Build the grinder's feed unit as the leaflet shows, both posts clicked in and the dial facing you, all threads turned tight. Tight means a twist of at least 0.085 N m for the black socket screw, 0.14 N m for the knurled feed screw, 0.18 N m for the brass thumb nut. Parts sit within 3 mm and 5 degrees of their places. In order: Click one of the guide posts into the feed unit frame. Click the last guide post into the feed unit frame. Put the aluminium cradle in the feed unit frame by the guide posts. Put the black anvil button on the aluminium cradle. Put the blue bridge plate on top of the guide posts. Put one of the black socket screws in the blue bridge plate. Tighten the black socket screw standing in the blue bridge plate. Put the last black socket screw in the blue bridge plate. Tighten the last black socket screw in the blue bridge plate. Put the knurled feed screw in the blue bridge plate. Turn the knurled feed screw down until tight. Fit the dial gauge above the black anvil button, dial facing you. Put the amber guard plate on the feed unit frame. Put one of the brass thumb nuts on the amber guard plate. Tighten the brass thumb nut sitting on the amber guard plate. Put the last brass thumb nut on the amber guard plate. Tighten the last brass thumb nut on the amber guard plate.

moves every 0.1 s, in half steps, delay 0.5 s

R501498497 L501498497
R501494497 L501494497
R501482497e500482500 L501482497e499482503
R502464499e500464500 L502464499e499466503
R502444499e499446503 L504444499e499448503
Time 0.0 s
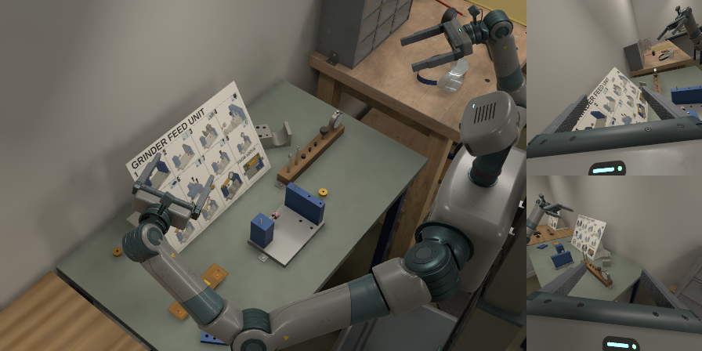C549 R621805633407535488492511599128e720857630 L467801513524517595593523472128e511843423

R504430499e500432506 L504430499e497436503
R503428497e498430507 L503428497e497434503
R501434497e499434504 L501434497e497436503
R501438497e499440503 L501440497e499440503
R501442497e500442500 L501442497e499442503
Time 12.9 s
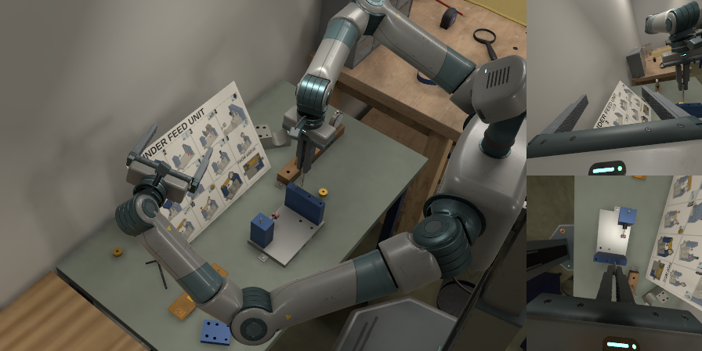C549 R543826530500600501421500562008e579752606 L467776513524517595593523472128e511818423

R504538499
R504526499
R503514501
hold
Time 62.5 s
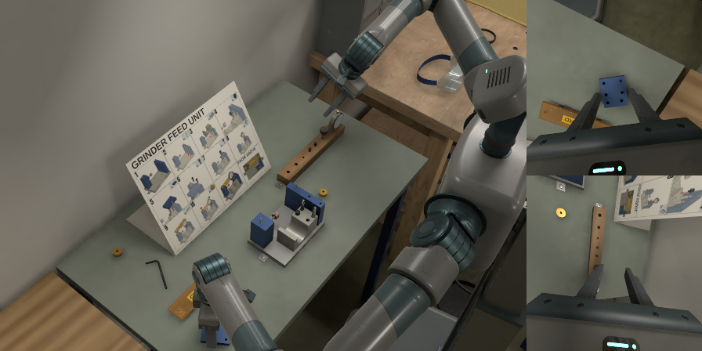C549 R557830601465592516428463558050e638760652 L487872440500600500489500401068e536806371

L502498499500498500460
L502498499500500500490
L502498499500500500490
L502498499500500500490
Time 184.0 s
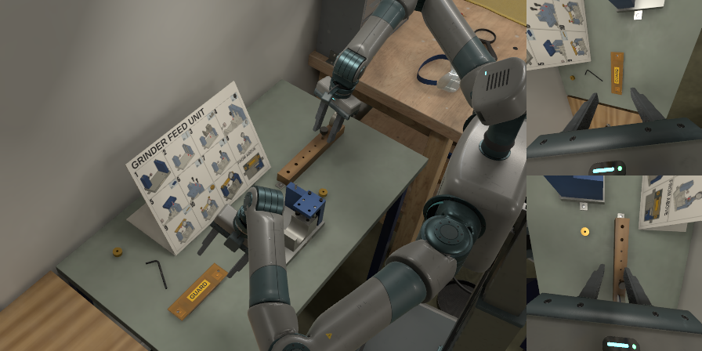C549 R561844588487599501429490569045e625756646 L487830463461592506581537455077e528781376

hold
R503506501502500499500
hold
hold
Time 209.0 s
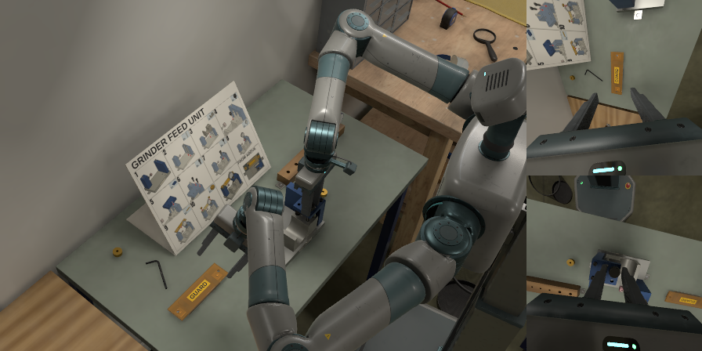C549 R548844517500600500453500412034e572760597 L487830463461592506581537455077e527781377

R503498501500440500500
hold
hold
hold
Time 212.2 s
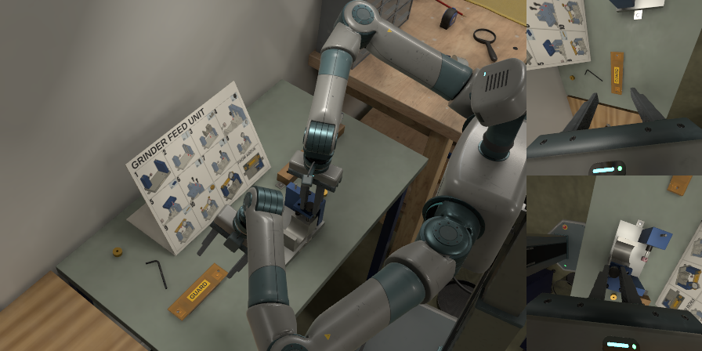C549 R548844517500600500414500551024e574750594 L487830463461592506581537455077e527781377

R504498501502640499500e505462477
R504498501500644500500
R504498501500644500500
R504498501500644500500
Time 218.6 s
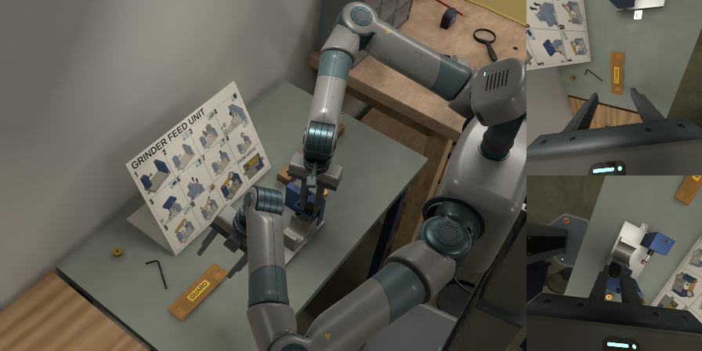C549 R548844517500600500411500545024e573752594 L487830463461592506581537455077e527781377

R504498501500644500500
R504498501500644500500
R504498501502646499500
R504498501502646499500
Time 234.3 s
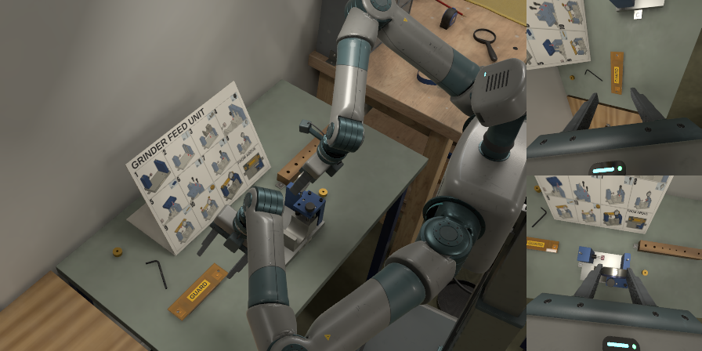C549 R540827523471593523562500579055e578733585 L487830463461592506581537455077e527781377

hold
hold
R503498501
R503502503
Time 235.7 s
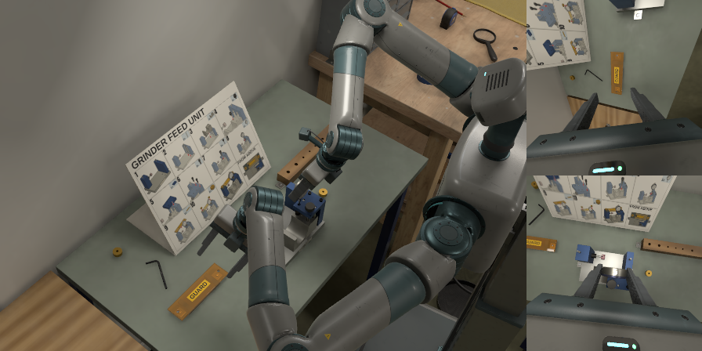C549 R540833523470593522562501579055e576737584 L487830463461592506581537455077e527781377

R503512501
R502512499
R503512501
R503512501
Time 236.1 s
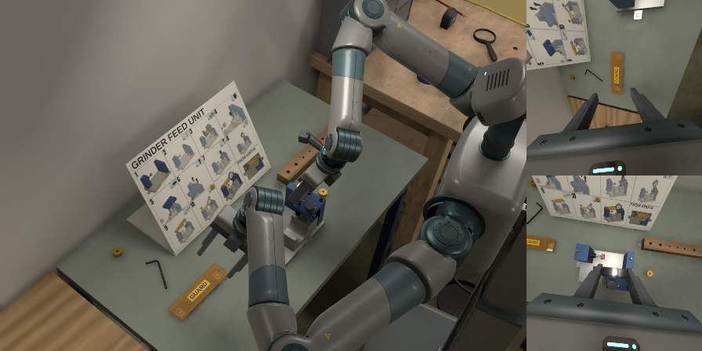C549 R540836523470593522562501579055e575738584 L487830463461592506581537455077e527781377

R503512501
R504512501
R504512501
R504512501
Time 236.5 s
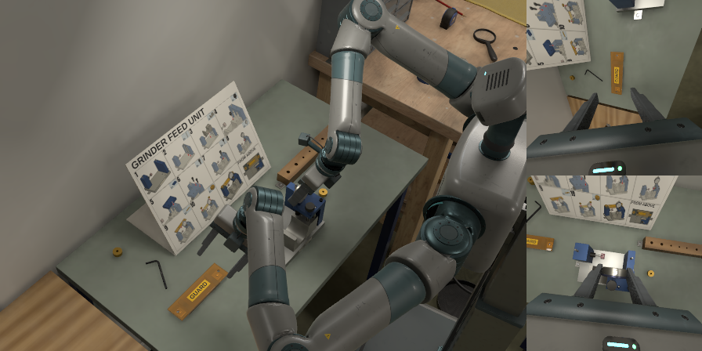C549 R540838523470593522562501579055e574739584 L487830463461592506581537455077e527781377

R503510501
R503508501
R503498501
hold
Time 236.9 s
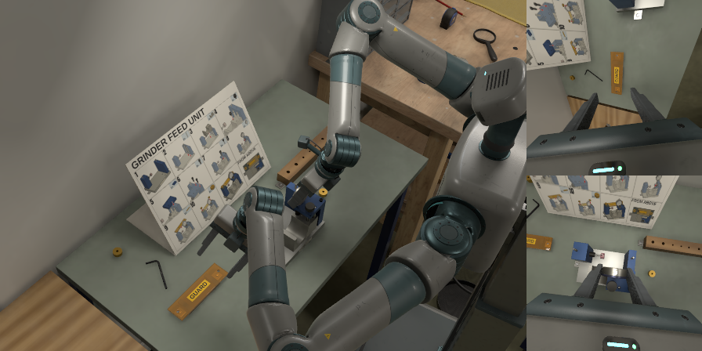C549 R540840523470593522562501579055e574740583 L487830463461592506581537455077e527781377

hold
hold
hold
hold
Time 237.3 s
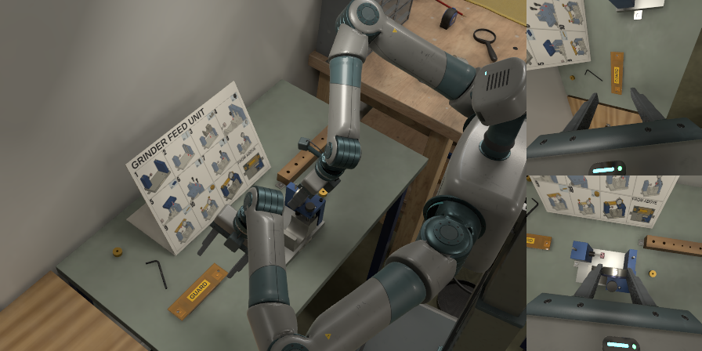C549 R540841523470593522562501579055e573741583 L488830463461592506581537455077e527781377

R503498501500500500519
hold
hold
hold
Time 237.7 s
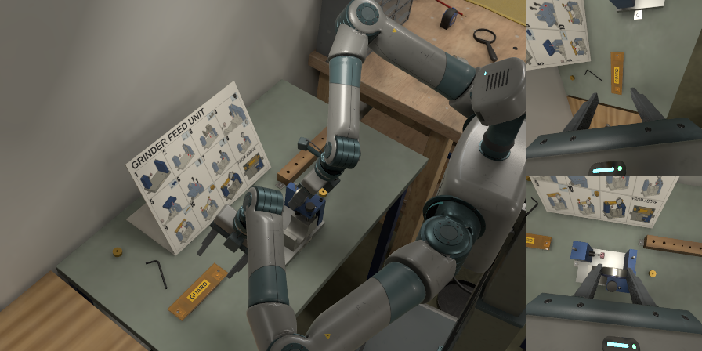C549 R540841523470593522562501579055e573741583 L487830463461592506581537455077e527781377

hold
R504482501 L496504501499502496500
R503460503 L488516502496506489500
R506428513500498500500 L476532504492510477500
R509402527500494500500 L466548505491514467503
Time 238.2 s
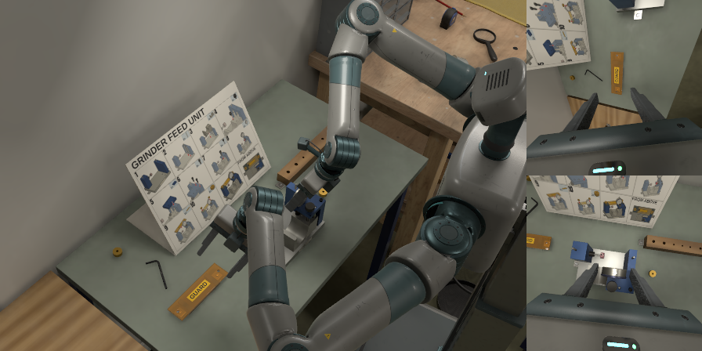C549 R540841523471593522562501579074e573741583 L487830463461592506581537455077e527781377

R515400556502488499500 L456566508489518461500
R522412590504482499500 L452582508490520457500
R527444618505476496500e579474615 L454600509490520459500
R533476635507472496500 L460614507494516464500
R533500643507470496500 L472610505496512476500
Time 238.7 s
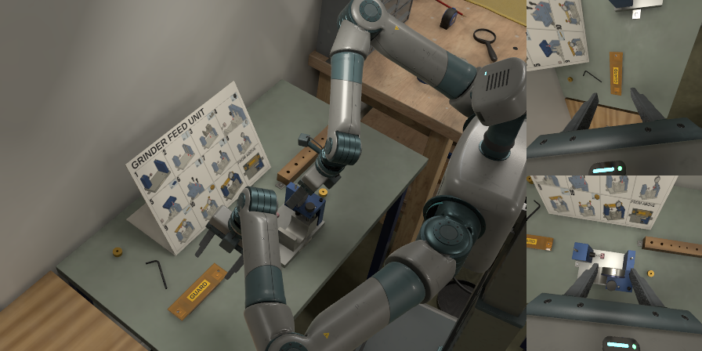C549 R540835523470593522561501579074e576736586 L485833463468595505582530451077e525782379

R536512644509468497500 L483596499497506486500
R536518644509468497500e596534630 L494570500498504494500
R536518644509468497500e608534626 L499544498
R536520646508470497500e616540619 L503524501
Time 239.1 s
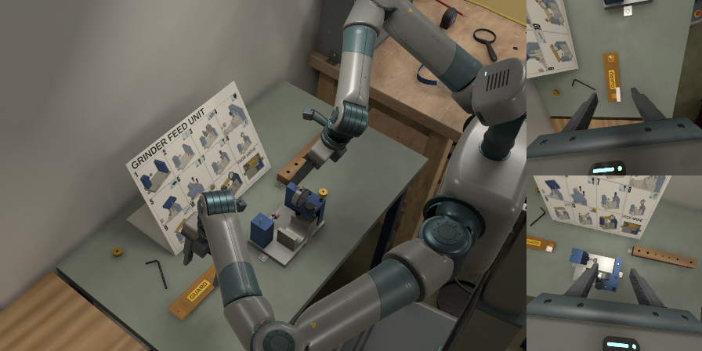C549 R543822537469593520553499585074e588731602 L477846464491600501581508442080e519786388

R536520646508470497500e624546612
R534520645509470497500e628548605
R533520641509470497500e627552590
R529516623508474497500e615546573
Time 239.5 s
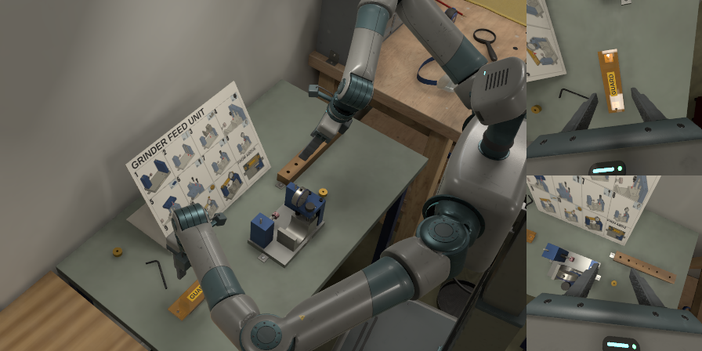C549 R547823556468593519539495592074e599734618 L474860464500600500579500439080e518790391

R526514603508478499500e599540557
R521510575506484500500e572530539
R515506552504490501500e548522524
R508502531502494499500
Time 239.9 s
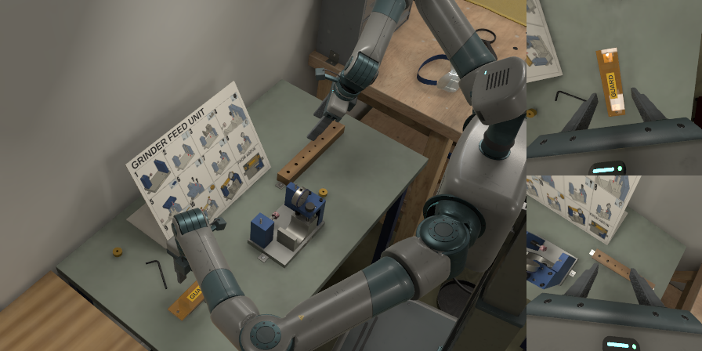C549 R553827582466592517521490597074e623742640 L474863464500600500579500438080e517792391

hold
hold
L502498499
hold
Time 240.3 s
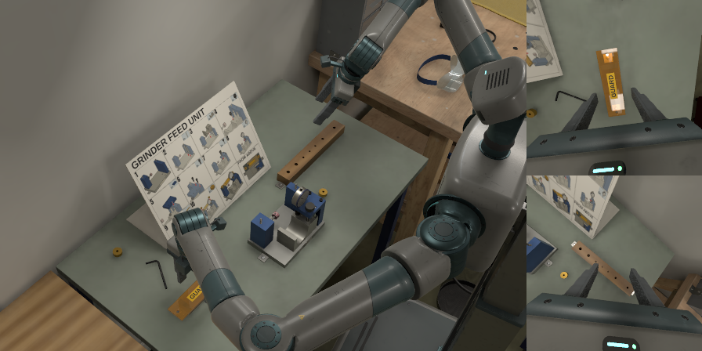C549 R556830598464592516510487599074e637747648 L474863465500600500579500438080e517791391

hold
hold
hold
L502498499
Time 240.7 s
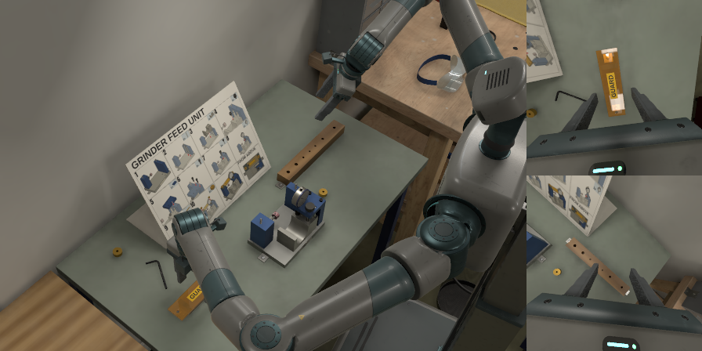C549 R557830601464592516508486599074e639748649 L474863464500600500579500438080e517791391

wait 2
L499514498500500500496
L497530499502500499485
L496542499
L498542501500500500496
L500534500
L501522502
L502512499
hold
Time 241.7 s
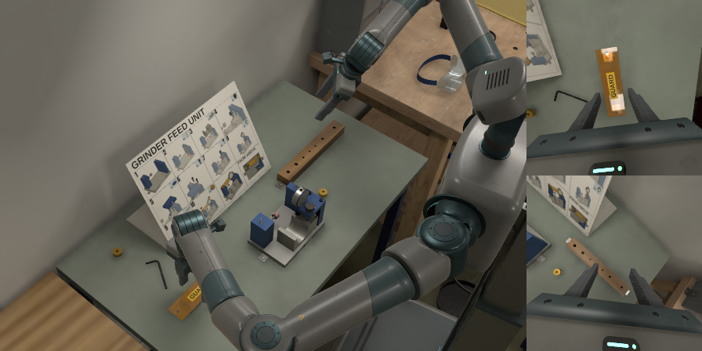C549 R557830601464592516508486599074e639748649 L474865464500600500579500438065e517792391

hold
L502498499500500500482
hold
hold
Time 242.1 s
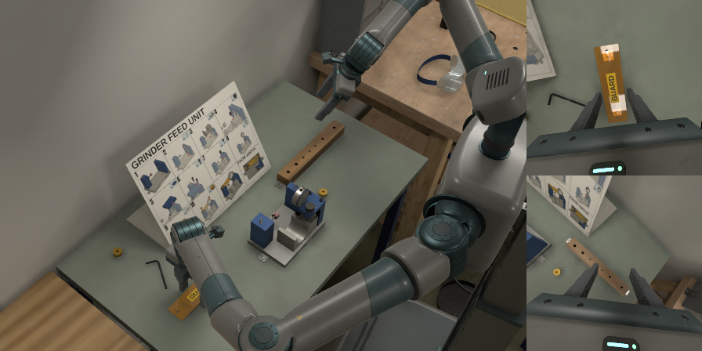C549 R557830601464592516508486599074e639748649 L473872464500600500579500438061e517795392

hold
hold
L503496501500500500490
hold
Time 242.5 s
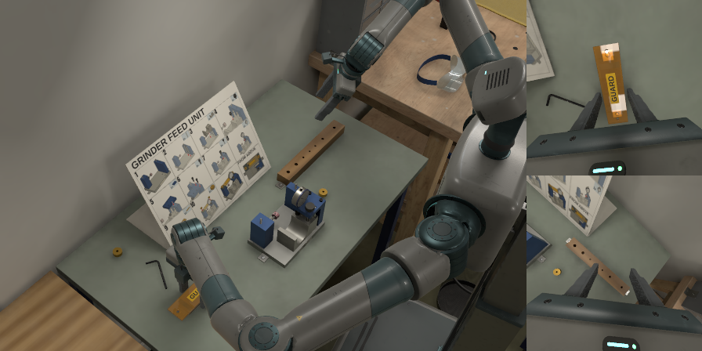C549 R557830601464592516508486599074e639748649 L473872464500600500579500438049e517795392

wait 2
L502474499e498486501
L504448501e496474501
L509412508
L519388519
L539380540
L558386561
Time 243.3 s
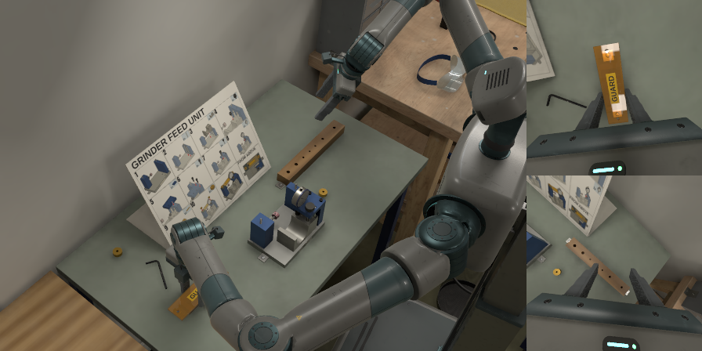C549 R557830601464592516508486599074e639748649 L473872464500600500579500438049e517795392

L578408581
R503500501 L591430594
L598450604
L604462609e463484578
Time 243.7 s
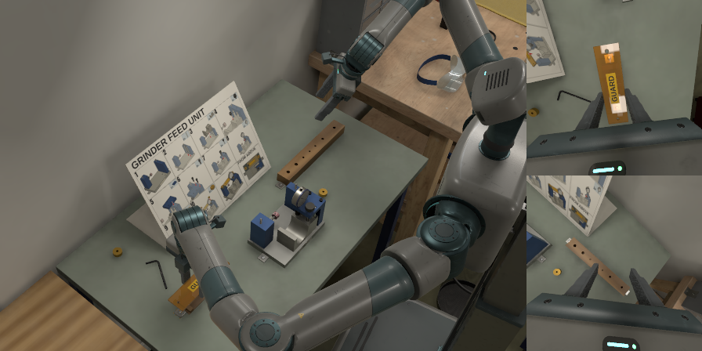C549 R557830600464592516508486599074e639748649 L474859466500600500579500438049e517790391

L607466610e464486586
L607468610e464484594
L607470610e465486604
L605470610e468480612
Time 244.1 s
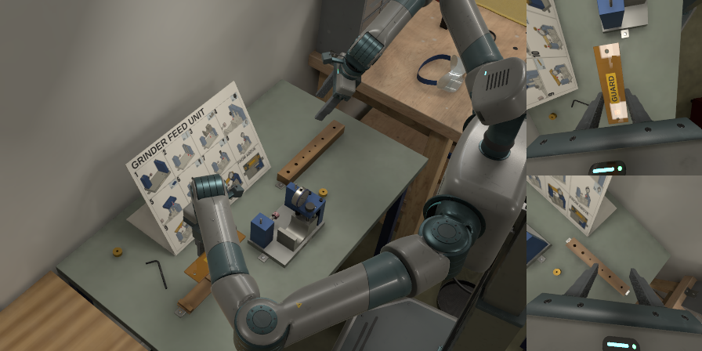C549 R557830601464592516508486599074e639748649 L486845478500600500579500438049e514785397

L605470610
L601474605
L587492589
L567514568
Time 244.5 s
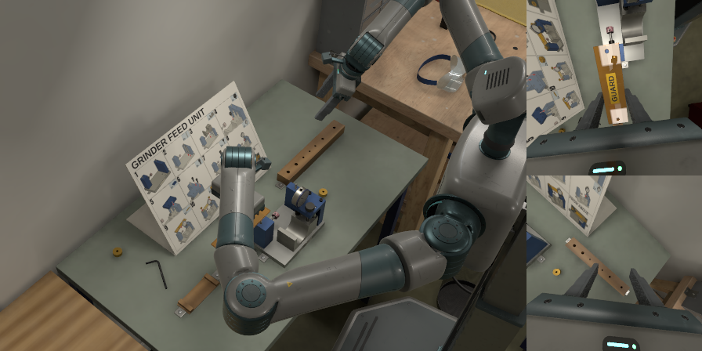C549 R557830601464592516508486599074e639748649 L504840497500600500579500438049e507782413

L541530541
L521536518
L508530506
L504524499
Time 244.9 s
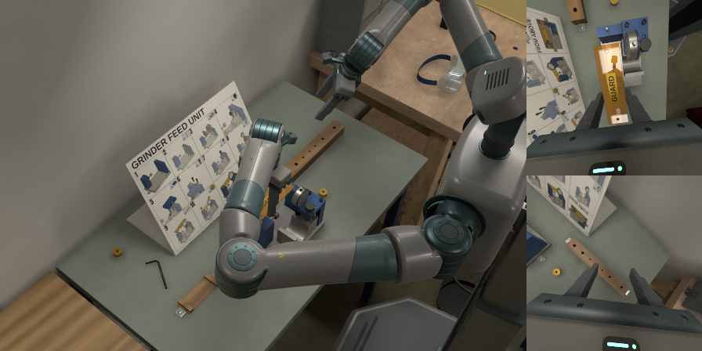C549 R557830601464592516508486599074e639748649 L519836514500600499579500438049e503779432

L504514499
hold
hold
hold
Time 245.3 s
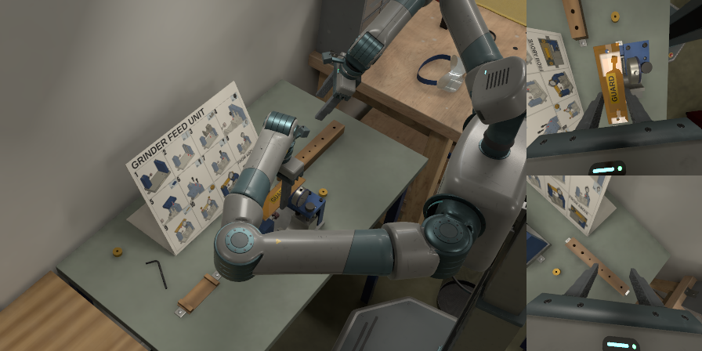C549 R557830601464592516508486599074e639748649 L524841520500600500579500438049e502782438

hold
hold
L501498497
hold
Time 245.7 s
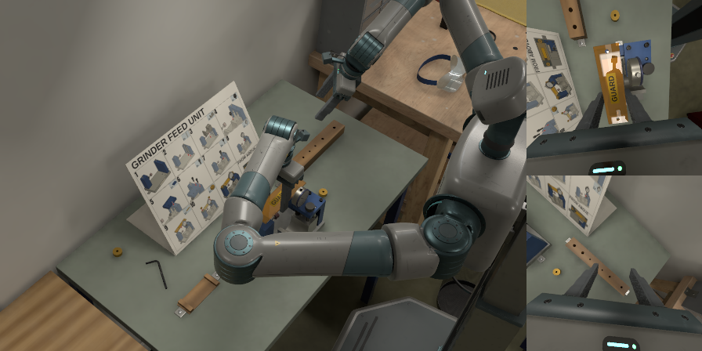C549 R557830601464592516508486599074e639748649 L524843520500600500579500438049e502783438

hold
L501502497
L501506497
L501510497503500501500
L501512497
L501514497
L501514497
L502514499
L501516497
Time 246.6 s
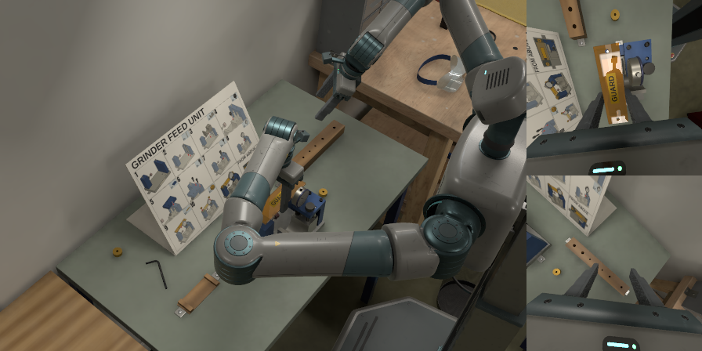C549 R557830601464592516508486599074e639748649 L524844519500600500579500438049e502784438

L501516497
L501514497
L501514497
L501512497
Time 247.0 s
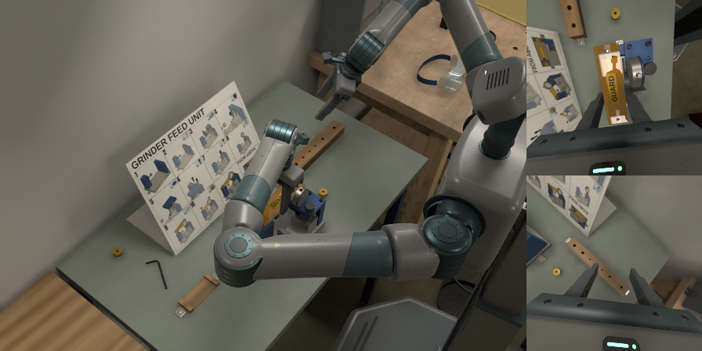C549 R557830601464592516508486599074e639748649 L524846519500600501578501438049e502785437

L501514497
L501514497
L501512497
L501498497
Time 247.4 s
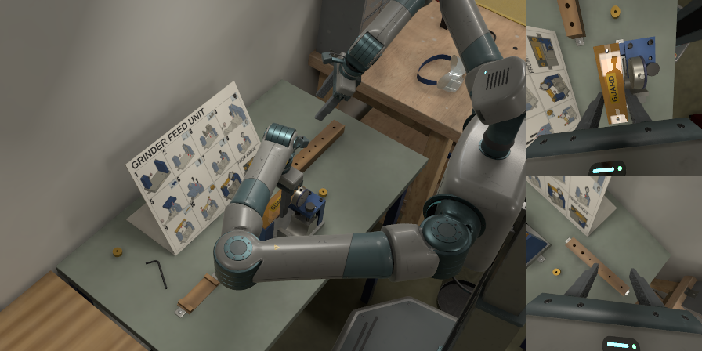C549 R557830601464592516508486599074e639748649 L524849519500600501579501438049e503787437

hold
hold
hold
hold
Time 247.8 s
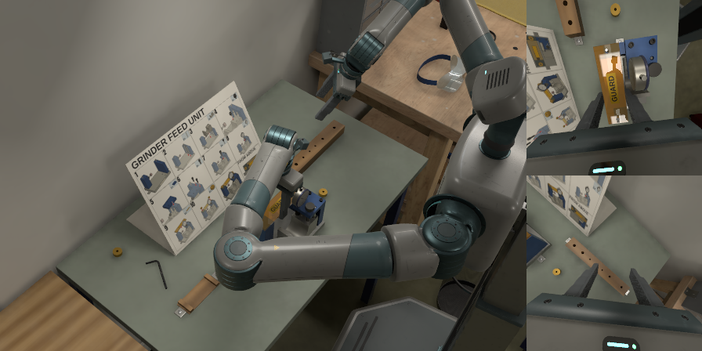C549 R557830601464592516508486599074e639748649 L524850519500600501579501438049e503788437

hold
L501498497500500500517
hold
hold
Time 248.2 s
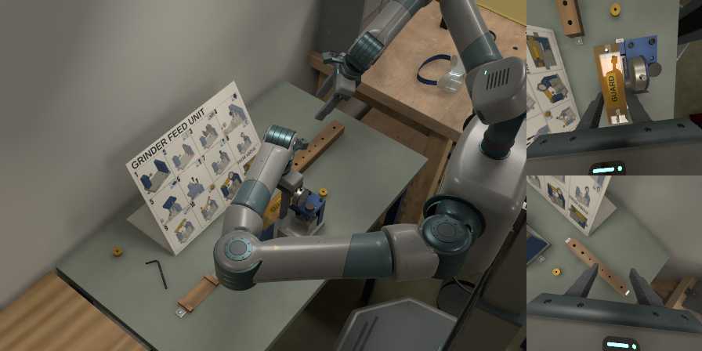C549 R557830601464592516508486599074e639748649 L524850519500600501579501438049e503788437

hold
R502500493500496500497 L501492497
R502508476503488497500 L497474491501498502500
R505520452505474496495 L485458475502498506500
R506534422508458493500 L466452444502494512500
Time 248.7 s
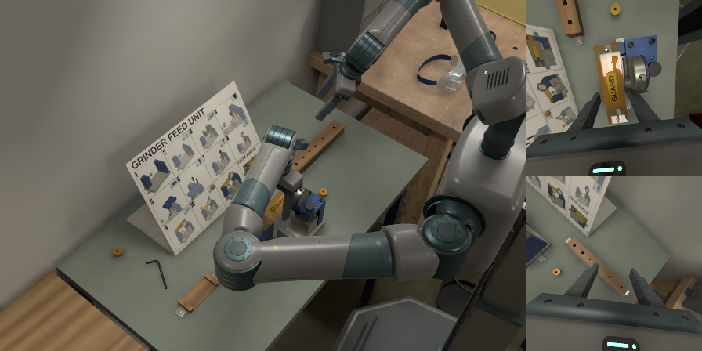C549 R557830601464592516508486599074e639748649 L524850519500600501579501438066e503788437

R506544399509444490495e420502470 L445456413504492518500
R507550384512436485500 L431460388503490522500
R510554379510434480496 L423464376504488524500
R512554380508434472500 L421464372504488524500
R514554385506436466496 L419464373504488524500
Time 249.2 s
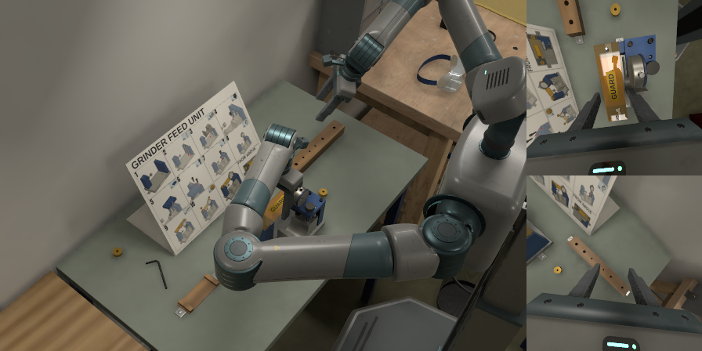C549 R557832597465592514500485599067e635749648 L523847517498600501579502439066e503785433

R516554391502436461500e386510431 L422464374504488524500e557486363
R518562397499440458497 L422462374504488526500
R517576408497446461500 L423464376504488526500
R516590423495456466500 L427464383506490523500
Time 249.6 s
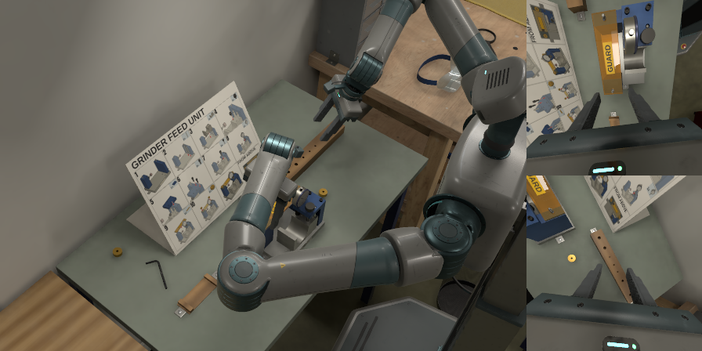C549 R558839582467594510471480594058e624748643 L514841504488599502581511442066e505782419

R514590447496468476500 L439470400504492520500
R509578470 L452474421503494516500
R506554487 L467482446502494512500
R503534497 L480486465501496508500
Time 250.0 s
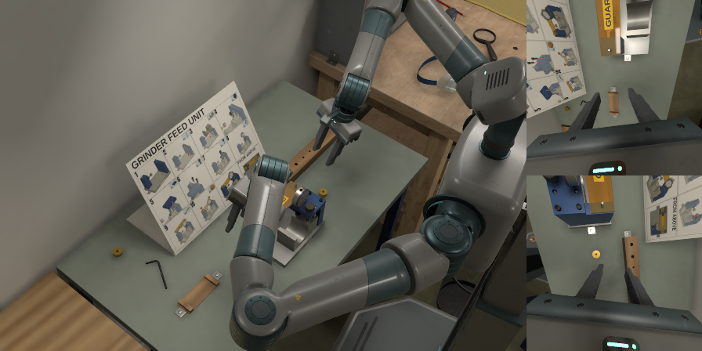C549 R560849563487599503434489575051e602751630 L499835481474596504582525449066e517780392

hold
hold
L501498497501500502500
L502498499
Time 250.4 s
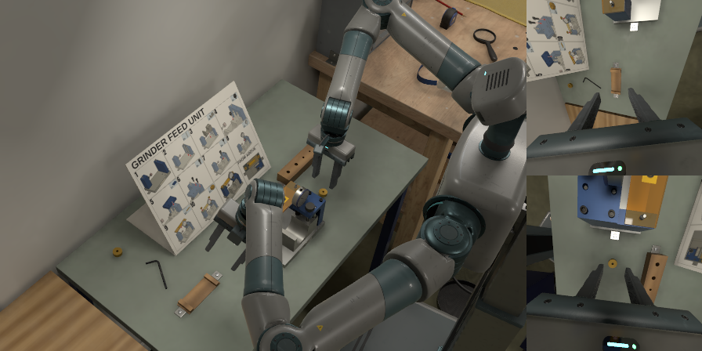C549 R561862554500600500422500562051e592761625 L489831466464593506582534453066e526781378

hold
hold
hold
hold
